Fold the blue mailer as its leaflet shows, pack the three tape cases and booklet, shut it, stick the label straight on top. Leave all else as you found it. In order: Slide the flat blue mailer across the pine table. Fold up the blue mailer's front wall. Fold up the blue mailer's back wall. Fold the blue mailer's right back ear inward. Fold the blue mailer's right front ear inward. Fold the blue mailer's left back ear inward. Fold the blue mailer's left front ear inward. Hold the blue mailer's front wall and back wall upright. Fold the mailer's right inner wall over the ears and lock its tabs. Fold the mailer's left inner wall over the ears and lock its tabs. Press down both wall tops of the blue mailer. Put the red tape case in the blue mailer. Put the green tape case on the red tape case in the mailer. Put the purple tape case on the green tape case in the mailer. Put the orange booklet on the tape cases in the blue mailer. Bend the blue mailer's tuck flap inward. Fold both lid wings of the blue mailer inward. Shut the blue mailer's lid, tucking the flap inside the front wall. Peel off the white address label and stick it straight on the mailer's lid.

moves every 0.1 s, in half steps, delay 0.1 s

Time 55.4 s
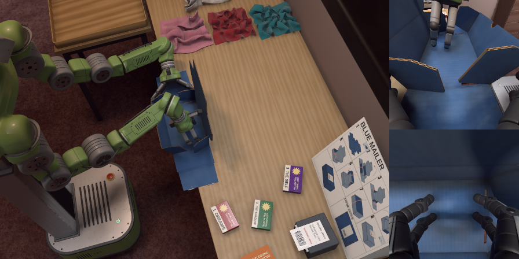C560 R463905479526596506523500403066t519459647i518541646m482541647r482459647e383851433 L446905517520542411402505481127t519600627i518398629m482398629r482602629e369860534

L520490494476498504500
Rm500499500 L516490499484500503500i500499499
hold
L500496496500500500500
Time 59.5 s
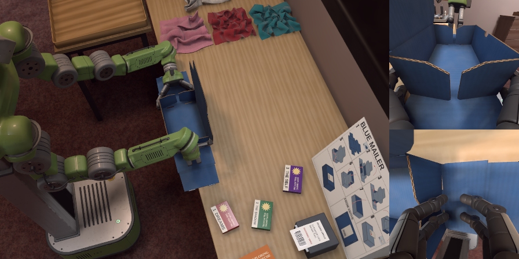C560 R464901452501596528522528406020t519482647i518518646m482518647r482482646e388847419 L449904515522529407403500478127t518590637i518411636m482410637r482589637e374858536

R501498488t500486500i500514500m500514500r500486500 Lt500480509i500532512m500530511r500470511
R503498486t500483500i500517500m500517500r500482500 Lt500473510i500543512m500540511r500459511
R503498486t500482500i500516500m500516500r500482500 Lm500539509r500459510
R503496484t500484499r500484500 Lm500538509
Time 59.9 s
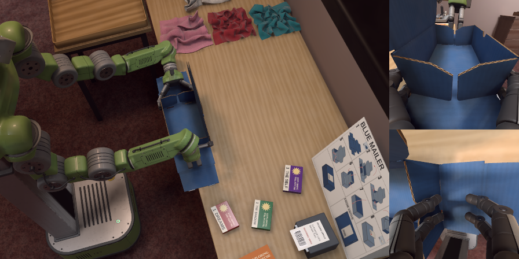C560 R464901450501596528522528406045t519469647i518530647m482530647r482471646e388847418 L449903515522529407403500477127t518583640i518418640m482418640r482584639e374858537

R502492476506500499500t500493500r500487500
R504482453530504499500t500501500r500491499
R506472431554510499500r500500499
R500468416566510498500r500504500
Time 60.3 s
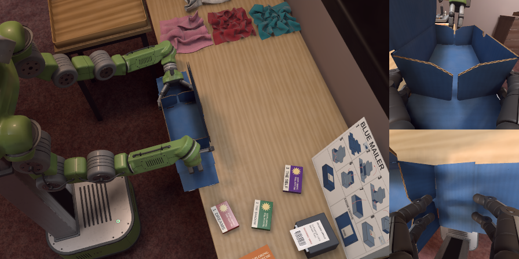C560 R465898443502591542520541411067t519457647i518541646m482540647r482454646e387847410 L449903515522529407403500478127t519583640i518418640m482418640r482584639e374858536

R490472413570512498500
R472478414568520496500r500503501e465524441 L498498498e502496502
R456488416564528494500
R439502419562534494500
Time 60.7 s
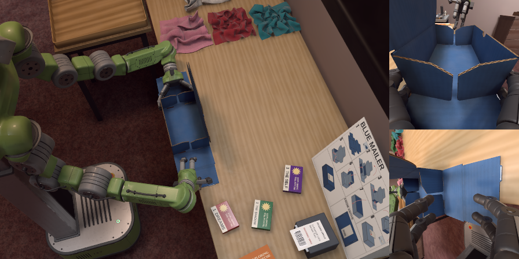C560 R464892428510564576514575436066t519459647i518541646m482541647r482458646e382850400 L449903515522529407403500477127t519583640i518418640m482418640r482584639e374857537

R429514426562536494500
R434538440556536495500
R450562452548538498500
R471586470538540499500
